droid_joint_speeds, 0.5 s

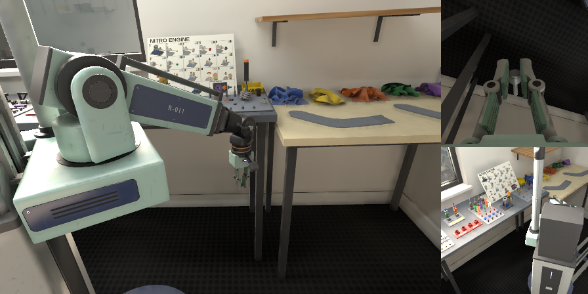R joints -16 64 7 7 0 -65 -70, 460 117 637, 0 -1 -100, -100 7 0, 14. Torso joints 580. Base. Camera 68 -543 1161, 39 81 -44, 89 -45 -5

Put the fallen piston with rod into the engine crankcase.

[0.00, -0.02, 0.003, 0.003, 0.00, 0.02, 0.00, 1.00, 0.083, 0.000, 0.000, 0.000]
